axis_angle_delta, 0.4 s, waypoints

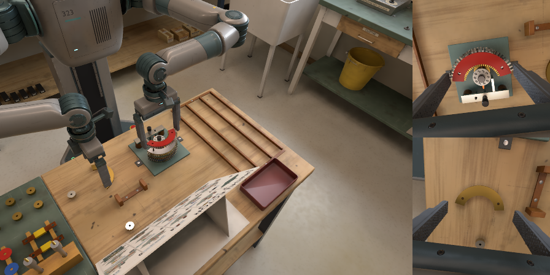R 500 -221 54, 0 0 -100, 100 -2 0, 128. L 544 0 104, 9 0 -100, 0 -100 0, 123. Base. Camera 1067 -339 821, -44 48 -76, 66 75 9

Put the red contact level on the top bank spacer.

right position: 0.0 0.0 0.0
left position: -0.1 0.1 -1.2; gripper: 11.7
base: 0.0 0.0 0.0
